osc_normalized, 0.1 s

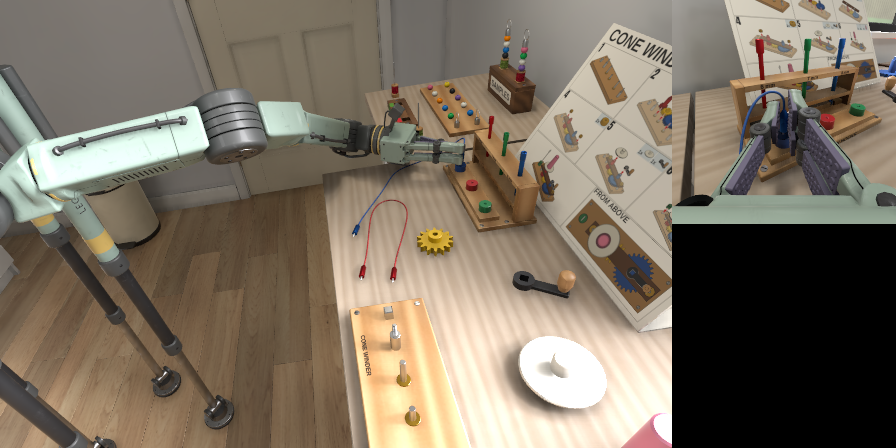R 694 620 842, 99 12 -4, 12 -99 0, 8. Camera 927 -107 1286, -48 61 -63, 84 52 -13

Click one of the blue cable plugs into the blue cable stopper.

[0.001, 0.000, 0.000, 0.009, 0.001, -0.003, 1.00]
